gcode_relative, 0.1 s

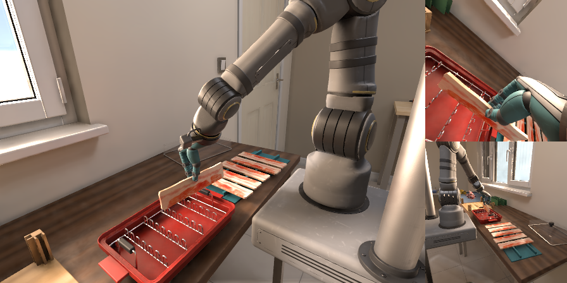R 333 193 145, -6 1 -100, 97 -22 -6, 2, tips 12 29 104, 18 42 106, 3 45 105. Base. Camera -16 537 410, 60 -73 -34, -78 -62 -3

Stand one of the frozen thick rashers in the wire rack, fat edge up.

G91 G1 X-6.8 Y11.0 Z-6.0 A-0.1 B-1.0 C2.7 S0.0
